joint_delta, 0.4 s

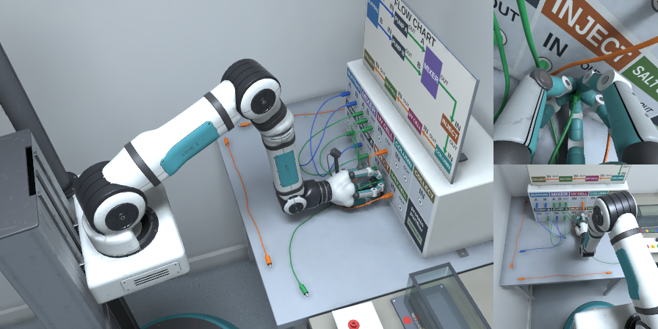R joints -12 67 108 16 -76 107, 717 70 49, 99 -7 -15, -11 -95 -31, 6, tips 0 -12 143, 11 -3 143, 6 9 143, -6 9 142, -10 -4 143. Torso joints 714. Camera 163 -771 1170, 16 68 -72, 94 -33 -10

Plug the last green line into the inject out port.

R499496506501499501494t500496501i502499499m502501499r498502500l499499499
